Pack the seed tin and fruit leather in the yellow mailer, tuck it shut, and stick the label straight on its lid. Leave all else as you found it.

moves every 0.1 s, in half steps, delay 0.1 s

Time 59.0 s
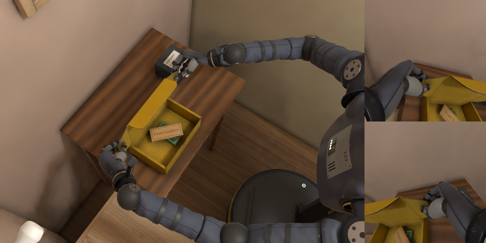C566 R502773412435557449438499578000t516538624i520552624m504553625r488555622l472551609e623767439 L458773346520557580597501475000t515462624i521449626m504446625r487445623l472451610e545761271

R512502479498538499500i500495498 L525502496501464498500t501485495e534540461
R511502476500536500500 L528502500503466499500
R511502472500536500500 L531502503501466498500
R508502467498536499500 L533502508501464498500e537536505
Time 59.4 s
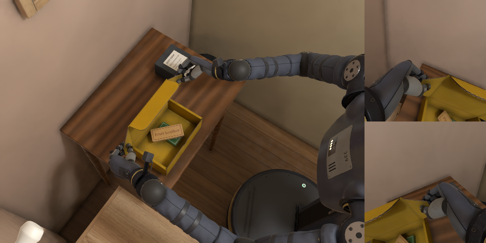C566 R504773409424557468461499592000t515538623i521551624m504553625r488555622l472550609e621777428 L462773345498557582600502501000t515461624i521449626m504446625r487445623l472451610e553770263

R506502462498536499500 L536502513501464498500e531530507
R501502458500532500500 L535500515503468499500e527524512
R495502457500526500500 L533500521503474499500e520518516
R491502462500520500500 L529502524501480498500e513512518
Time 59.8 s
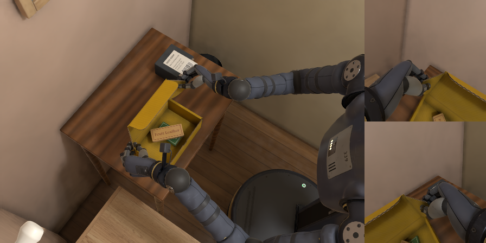C566 R506773403418557489486499599000t515539623i521552625m504553624r488553621l472550609e614785414 L469773346477557579596501527000t516460624i521447626m504447624r487448622l472451610e560777265

R490504464499516502500 L527502525501484498500e512510519
R491506467501512503500 L526504522502486501500e513510516
R494508470503508503500t499510497m500499500 L526508521503490503500e516512508
R502514471504504508500 L527512514506496507500e519514494
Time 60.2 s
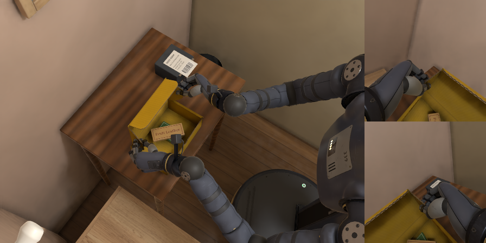C566 R505773397417555501501499600000t517538624i521554625m504551624r488552621l472550609e608787404 L474773349466556575591502541000t517460624i521444627m504447624r488450621l472451610e563780267

R511520470507500511500 L529520507508500512500t499489496i499515495m500501500e522514474
R517528472510498514500 L530528499510502514500e526514460
R521536474511496515500t497510496 L530534494511504515500e534518460
R522542474511494515500 L529540492511504515500e547526471
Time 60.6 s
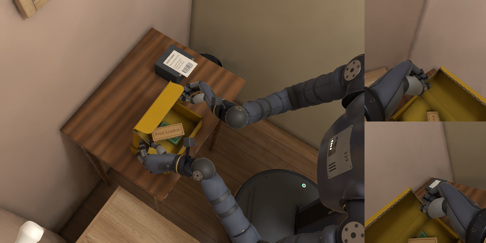C566 R508776393412548508506493600001t517538624i521557626m503552625r488552621l472550609e611789401 L479776348457548577589507545001t517459624i522441628m504446625r488450621l472451610e568783262

R521548478511494517500 L526546493511504517500e558530483
R516550480511494515500 L521548495511504517500t498490496m500503498
R513550482510494512500 L518548498510504514500
R507544486508494512500 L513544500507504511500
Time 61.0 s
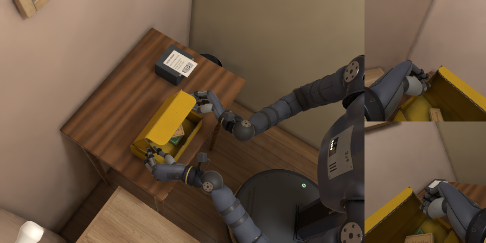C566 R514782390407534512507485599002t516538624i521557626m503552625r488552621l472550609e621791402 L484782344452534581588516545002t516460624i523441628m504446625r488450621l472451610e580789258

R502534490506496507500 L507534505505504508500
R496524492504496501500t499505498i499494498m500499499 L504526506t501488496m500501500
R494516493t501500500i500499500m500499500
Rt501499500i500501500m500502500r500502500l500502500
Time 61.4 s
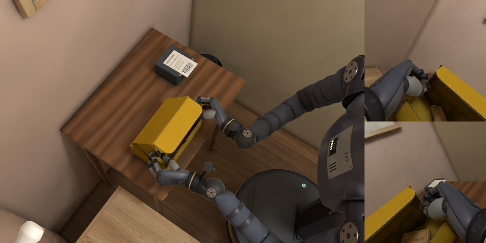C566 R516787388404526513508480598002t515538624i521558626m503552625r488552621l472550609e624792402 L487787343450526583587520546002t515461624i523441628m504446625r488450621l472451610e590793261

R494508498499496497500t501498500i500502500m500503500r500503500l500503500
Rt500497500i500503499m500505500r500505500l500505500 Li497518494
Rt499492500i500507499m500511500r500510500l499511500
Rt499491500i500507498m500511500r500510501l500512500 Lt502489497
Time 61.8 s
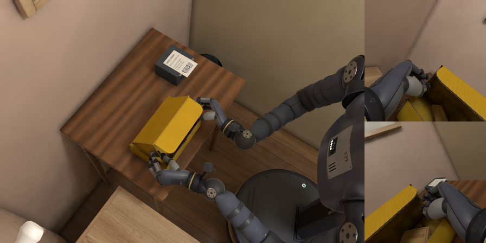C566 R516788388404526512507481598008t517535624i522562626m503555625r488555621l472553609e624792402 L487788343451526583587520545002t515461624i523441628m504446625r488450621l472451610e590793261

Rt499494501i499505499r500509501
Ri499503499l500508500
Ri499500500m501501501l501505500
R509502499501498498500e505496510
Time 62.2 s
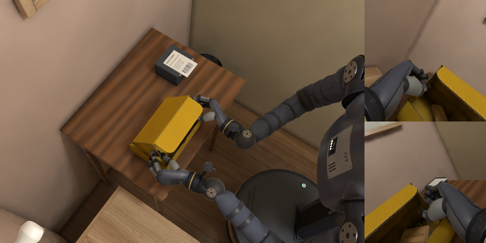C566 R515789388404527511506480598025t515527625i521569625m503566625r488566622l472565609e624792402 L487788343451526583587520545002t515461624i523441628m504446625r488450621l472451610e590793261

R529504496500496494500i500498500e521496518
R544502497500490487500i500496500 Lt503489496i497519493
R545496500502486484500
R538488506503484480500
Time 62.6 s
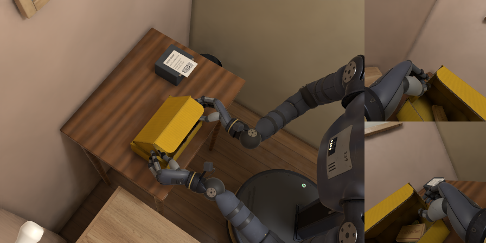C566 R521789387405532508501480598025t515527625i521568625m504566626r488567622l473568609e629791406 L487788344451526583587520545002t515461624i523442628m504446625r488450621l472451610e590793261

R528482511503480475500 Lm500502498
R518476513504478472500t500492500i501508501m500508500r500508500l500508500
R510470512504478472500t500484500i501516501m500517500r500516500l500517500
R504464512504478474500t500484499i500515500r500516500l500515500e483470551
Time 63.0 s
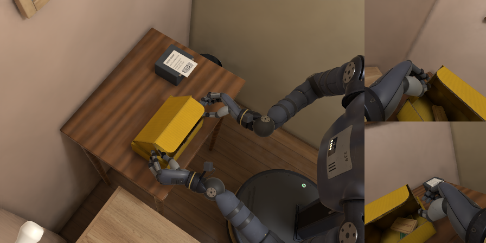C566 R528786388412548495484479596026t515526625i521568625m504567626r488568622l473570609e634787415 L487788344451526583587520545001t516462624i523443627m504448624r488450621l472451610e590793261

R498460512504478474500 L497506501
R493458512504478472500l500503500
R492456510504478472500t500499500i500501500
R491458507504478472500
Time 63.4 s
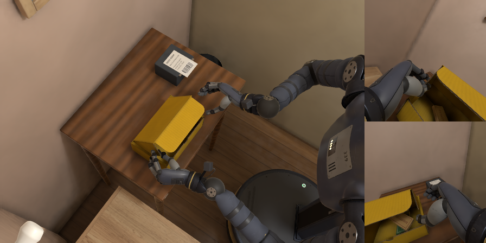C566 R528779390426565484464482592057t515511624i521583625m504583626r488584622l473585609e629781425 L487788344451526583587520545001t516462624i523443627m504448623r488450621l472451610e590793261

R487462501502478471500
R481464495502478471500 Lm500500501
R473468488504478472500
R468472482504478474500e422470498
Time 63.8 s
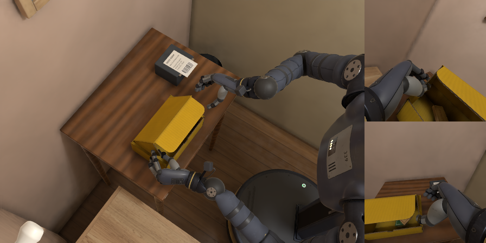C566 R526771390445579475447489584057t515511624i521583625m504583626r488584622l473586610e617775430 L487788344451526583587520545001t516462624i523443627m504448623r488450621l472451610e590793261

R465474478502478471500e419466493
R464476476502478471500
R462482475504478474500
R460490474504478474500
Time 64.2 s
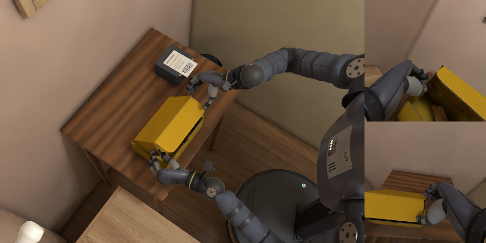C566 R520765386467589469432500574057t515511624i521583625m504583626r488584622l473586610e600768429 L487788344451526583587520545001t516462624i523443627m504448624r488450621l472451610e590793261

R457498473504478474500
R455504472504478474500
R455506472504480474500
R460504474502482477500
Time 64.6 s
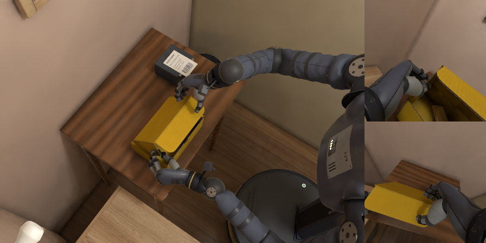C566 R511765380491594468422513561057t515511624i521583625m504583626r488584622l473586610e586762423 L487788344451526583587520545001t516462624i523443627m504448624r488450621l472451610e590793261

R469502480503486482500
R481502489502492490500
hold
R500500500500500500500
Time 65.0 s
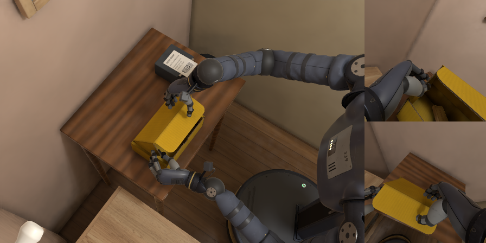C566 R505765375508595470419524553057t515511624i521583625m504583626r488584622l473586610e577756417 L487788344451526583587520545001t516462624i523443627m504448624r488450621l472451610e590793261

hold
R500500500
R504504501500502500500 Lt502480492i496524489m501503498r500501500
R513512505498506499500 Lt504469486i495529486m501506497r500503499
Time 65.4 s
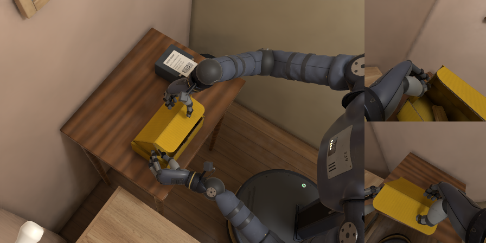C566 R505765375508595470419524553057t515511624i521583625m504583626r488584622l473586610e577756417 L487788344451526583587520545001t516462624i523443627m504448624r488450621l472451610e590793261

R517522506498508499500 Lt502484494i497515494m500503498r500501499
R511530504 Lt500501500i501499500m499499500r500499500
R502526501 Lt500503500i501497500m499498500r500496501l500498500
R498514499 Lt500504500i501496500m500496500r500495501l500497500
